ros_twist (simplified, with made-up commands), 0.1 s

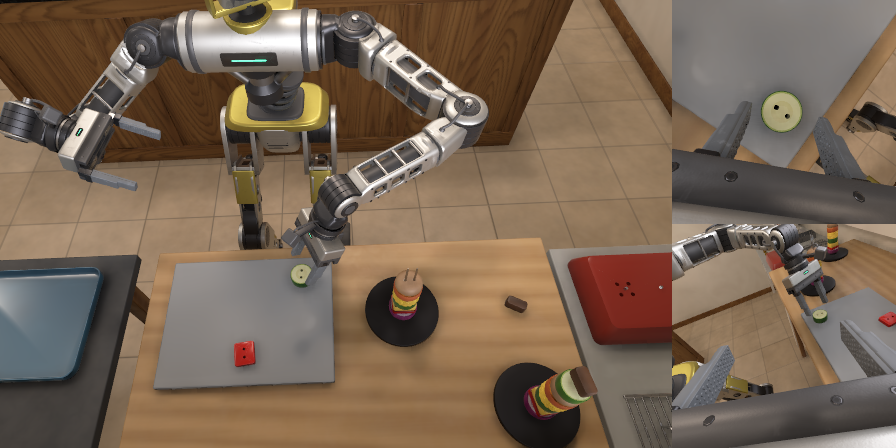R 356 -175 1124, 12 93 -34, 99 -14 -4, 110. L 477 115 925, 19 -38 -91, -89 -45 0, 65. Camera 881 213 1732, -53 -3 -85, -2 100 -3

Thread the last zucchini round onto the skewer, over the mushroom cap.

right_twist: {linear: {x: 0.000, y: 0.000, z: 0.000}, angular: {x: 0.00, y: 0.00, z: 0.00}}
right_gripper: {position: 0.110}
left_twist: {linear: {x: 0.011, y: -0.023, z: -0.067}, angular: {x: 0.00, y: 0.00, z: 0.00}}
left_gripper: {position: 0.061}
